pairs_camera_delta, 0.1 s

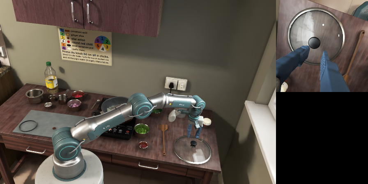R 332 276 1527, -5 84 54, -98 -14 12, 36. Base. Camera 1142, 5 -84 -54

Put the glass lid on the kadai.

position x=+0 y=+4 z=+0 | base forward=+0 left=+0 turn_left=+0.0
